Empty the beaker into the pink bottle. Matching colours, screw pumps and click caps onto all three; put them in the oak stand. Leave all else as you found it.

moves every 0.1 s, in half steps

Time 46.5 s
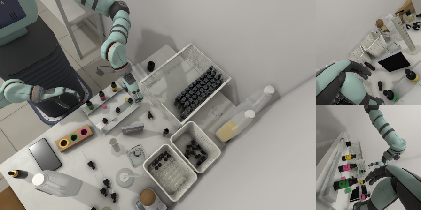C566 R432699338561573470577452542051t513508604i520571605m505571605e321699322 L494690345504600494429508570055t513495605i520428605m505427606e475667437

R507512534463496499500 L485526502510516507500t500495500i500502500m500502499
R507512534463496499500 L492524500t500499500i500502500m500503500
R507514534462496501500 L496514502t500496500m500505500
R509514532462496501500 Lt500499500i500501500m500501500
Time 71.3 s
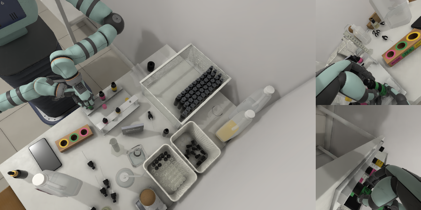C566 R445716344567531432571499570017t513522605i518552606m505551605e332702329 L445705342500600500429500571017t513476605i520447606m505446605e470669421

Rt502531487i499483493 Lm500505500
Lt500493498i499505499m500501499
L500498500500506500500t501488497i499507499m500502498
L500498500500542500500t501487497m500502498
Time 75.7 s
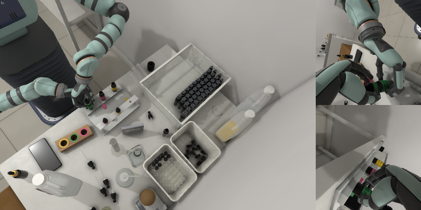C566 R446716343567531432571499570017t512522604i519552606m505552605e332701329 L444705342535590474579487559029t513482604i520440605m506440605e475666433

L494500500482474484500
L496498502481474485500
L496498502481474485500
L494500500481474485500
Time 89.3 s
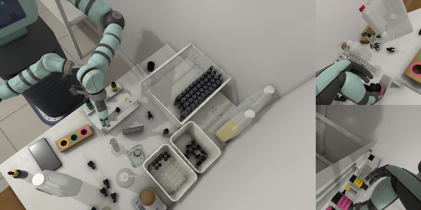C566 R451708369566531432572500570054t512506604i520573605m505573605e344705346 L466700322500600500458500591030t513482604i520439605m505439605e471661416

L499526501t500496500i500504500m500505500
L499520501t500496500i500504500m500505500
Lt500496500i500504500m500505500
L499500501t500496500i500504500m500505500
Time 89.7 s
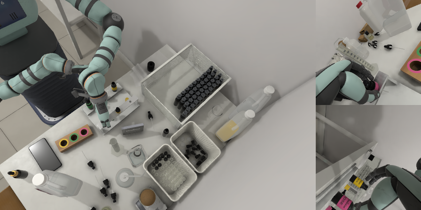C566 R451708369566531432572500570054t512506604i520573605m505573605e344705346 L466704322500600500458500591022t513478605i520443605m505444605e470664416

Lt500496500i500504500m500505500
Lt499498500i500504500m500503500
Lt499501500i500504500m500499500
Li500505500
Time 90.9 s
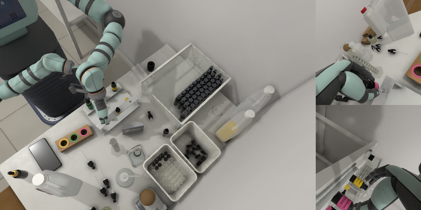C566 R451708369566531432572500570054t512506604i520573605m505573605e344705346 L466696322500600500458500591015t514475604i520448605m506448605e472659415

L493418510500496500500
L488444540500484500500
L480474573500472500500
L476492592500466500500t500491498m499506498
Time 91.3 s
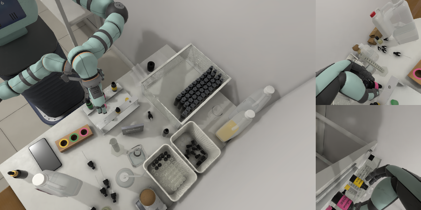C566 R451708369567531432571500570054t512506604i520573605m505573605e344705346 L464682330500600499448501585015t513475604i520448605m506448605e476652420

L475498593501464501500t500489497i500504499
L476506589503466500500
L479510583503470500500m500507497
L483508563501476501500i499504499
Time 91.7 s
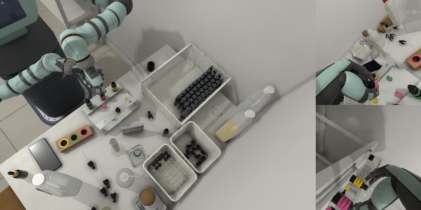C566 R451708369567531432571500570054t512506604i520573605m505573605e344705346 L460683349500600499428501570014t513475604i520448605m505448606e480649431

L489506542501484501500
L495504520503492500500
L496500507t500493498i499502499m499505498
hold
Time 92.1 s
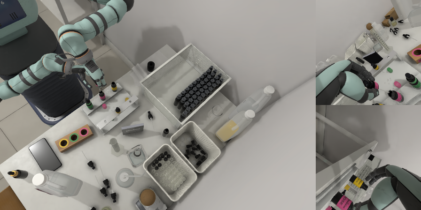C566 R451708369566531432572500570054t512506604i520573605m505573605e344705346 L459684355500600500423500564015t513475604i520448605m506448605e480648433

hold
hold
hold
hold
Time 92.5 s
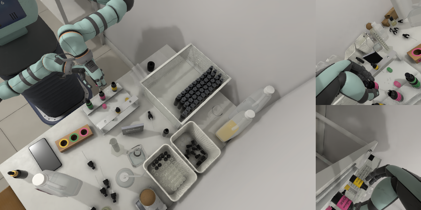C566 R451708369566531432572500570054t512506604i520573605m505573605e344705346 L459684355500600500423500564015t513475604i519448605m505448605e480648433

L497496497
hold
hold
hold
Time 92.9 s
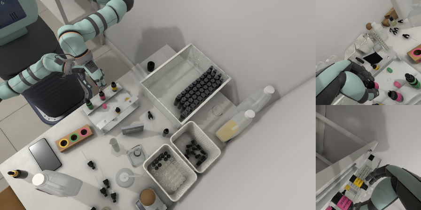C566 R451708369566531432572500570054t512506604i520573605m505573605e344705346 L459684355500600500423500564015t513475604i519448605m505448605e480648433

R502502491t500506500i500495500m500495500 L494504500504500496500
R507508480 L494514497510500492500
R511512470i500495500m500495500 L497526497
R514516464t500504500i500495500m500495500 L496536499503500497500
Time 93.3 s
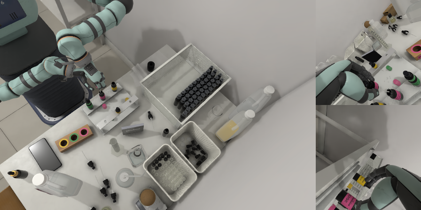C566 R453711365566531432572500570045t513511604i520568605m505568605e344704344 L458688354503600505423500564015t513475604i519448605m505448605e479649430

R517518464t500504500i500495500m500495500 L496538502
R515518462t500504500i500495500m500495500e509486473 L497538503
R513514468503500500500t500504500i500495500m500495500 L499534501
R509508478t500504500i500495500m500496500 L497528500
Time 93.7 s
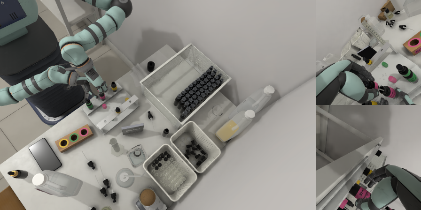C566 R457714358566531432572500570036t513515604i520563605m505563605e346702339 L458696355504600505423500564015t513475604i519448605m505448605e478655431

R504504487500500500500t500504500i500495500m500496500 L497516500
Rt500504500i500495500m500496500
Rt500504500i500495500m500496500
Rt500504500i500495500m500496500
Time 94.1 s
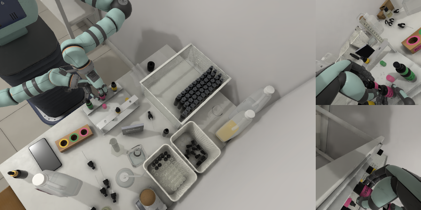C566 R458716356566531432572500570025t513520604i520556605m505557605e346702338 L458699354504600505423500564015t513475604i519448605m505448605e478656431

R499496501t500504500i500495500m500496500 L497496500
Rt500505500i500499500m500496500
R499496501t500499500m500496500
Rt500503499i500496499m500499500
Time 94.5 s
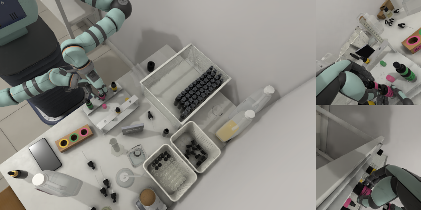C566 R458716356566531432572500570020t513521605i520554606m505554605e346702338 L458699354504600505423500564015t513475604i519448605m505448605e478656431

Rt500508498i500493499m500497499
Rt501513497i499492498m500496498
Rt501513497m500495498
hold
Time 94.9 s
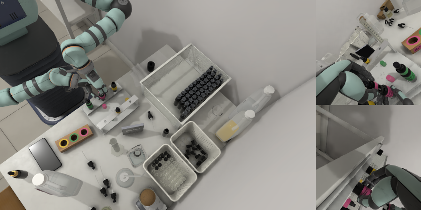C566 R458716356566531432572500570019t513522605i520553606m505553605e346702338 L458699354504600505423500564015t513475604i519448605m505448605e478656431

hold
Ri499493498 L496500499501500499500
L496506499
L496506499503500500500
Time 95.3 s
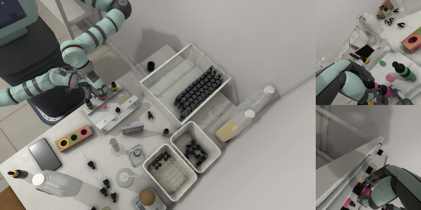C566 R458716356566531432572500570018t513522605i520553606m505553605e346702338 L458700354504600505423500564015t513475604i519448605m505448605e478657431

L496506499t499493499m500506498
L497504500
L497502500
L497502500
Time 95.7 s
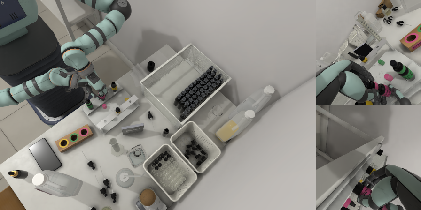C566 R458716356566531432572500570018t513522605i520553606m505553605e346702338 L458702354504600507423499564015t513476605i519448605m505448605e477658430

L497504500
L499504501
L499504501t500491497i500502500
Lt500489497m500505498
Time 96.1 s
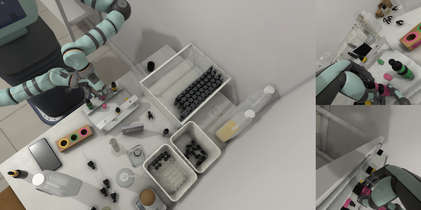C566 R458716356566531432572500570018t513522605i520553606m505553605e346702338 L458703354504600506423499564015t513476605i519448605m505448605e477659431

Lm500506497
Li500503499
L496496502
Lt500489497m500507497
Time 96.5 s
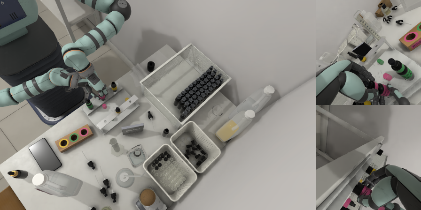C566 R458716356566531432572500570018t513522605i520553606m505553605e346702338 L458703354504600506423499564015t513475605i520448605m505448605e477659431

L497500500t500488496i499504499m500508497
hold
R499498501 L497500500
L497500500t500490497i500503499m499507497
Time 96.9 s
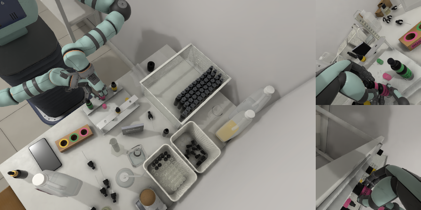C566 R458716356566531432572500570018t513522605i520553606m505553605e346702339 L458704354504600506423499564014t513475604i520448605m506448605e477659431

L497500500t500491498i500502499
L497500500500508500500
L499498501503542503500
L499498501503580506500t501489497
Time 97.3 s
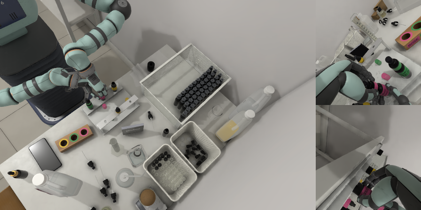C566 R458716356566531432572500570018t513522605i520553606m505553605e346702339 L458704354504600507428499569014t512475605i520449605m505448605e478659434

L499498501503600506500t501487497i499503500m500507497
L497498500503604506500t501486496m500508497
L497498500505604507500i499504499
L499498499503602508500
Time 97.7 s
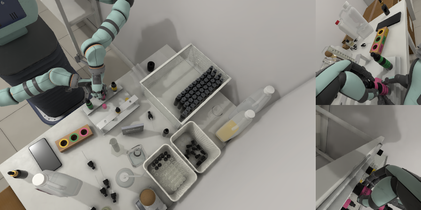C566 R458716356566531432572500570018t513522605i520553606m505553605e346702339 L458704355505600507502493600014t513475605i519449605m505448605e480654444

L499498499503602508500
L499496499505602507500
L499496499505602507500
L497498500505602507500
